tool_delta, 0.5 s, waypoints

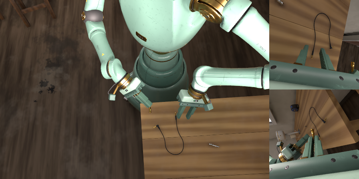R 1 994 410, 68 50 -54, -50 85 17, 5. L 148 1029 369, -30 86 -42, -94 -35 -4, 33. Camera 1091, -5 90 43, 100 6 0

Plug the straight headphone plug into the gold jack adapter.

R507504493497498496495 L480516520533505516500
